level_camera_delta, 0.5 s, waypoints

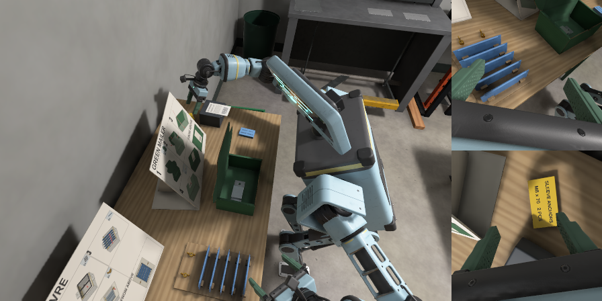R -149 876 1041, -35 92 -21, -45 3 89, 78. L 143 799 243, -47 53 71, 83 0 55, 110. Base. Camera 1833, 2 76 65, 100 -2 0

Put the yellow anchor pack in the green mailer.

R485515523506509495500 L500500500 B500500500
